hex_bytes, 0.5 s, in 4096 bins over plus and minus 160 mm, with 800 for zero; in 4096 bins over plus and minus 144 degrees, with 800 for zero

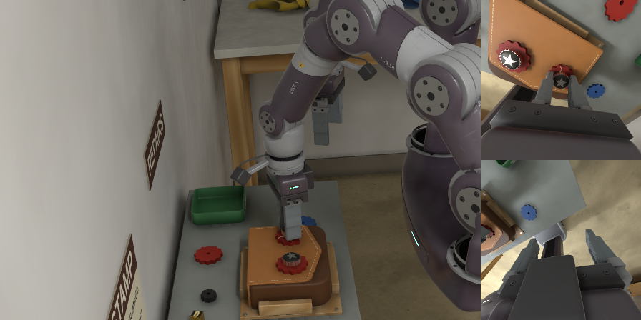R 118 684 1468, 0 100 1, 35 -1 94, 94. L 22 773 1246, 0 100 0, -24 0 97, 30. Base. Camera 857, -4 45 89, 100 9 0

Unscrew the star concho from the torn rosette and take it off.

80080080080080080000080080080080180047DC8C800800800
